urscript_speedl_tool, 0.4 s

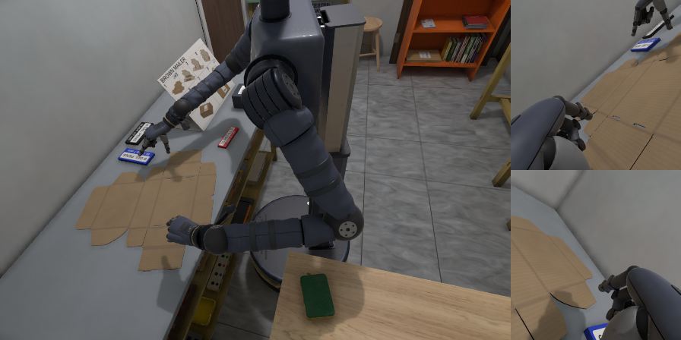R -513 746 832, -36 91 -22, -78 -42 -46, 70, tips 15 -12 123, 15 103 125, 6 44 74, -10 40 66, -22 39 60. L -314 747 438, -37 90 21, 79 43 -44, 72, tips 15 12 123, 15 -106 124, 6 -43 74, -10 -40 66, -21 -39 60. Base. Camera 1583, -9 73 68, 99 12 0

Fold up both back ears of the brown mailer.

speedl(in_tool([-0.009, -0.018, -0.041, 0.69, 0.16, -0.59]), a=5) # right
rq_move(138) # right
set_thumb([0.000, 0.052, -0.017]) # right
set_index([0.000, -0.037, 0.005]) # right
set_middle([0.000, 0.000, 0.000]) # right
set_ring([0.000, 0.000, 0.000]) # right
set_little([0.000, 0.000, 0.000]) # right
speedl(in_tool([-0.124, -0.166, 0.061, -0.36, 0.10, 0.31]), a=5) # left
rq_move(149) # left
set_thumb([0.000, -0.052, -0.016]) # left
set_index([0.000, 0.064, -0.031]) # left
set_middle([0.000, 0.000, 0.000]) # left
set_ring([0.000, 0.000, 0.000]) # left
set_little([0.000, 0.000, 0.000]) # left
set_base([0.000, 0.000, 0.000])
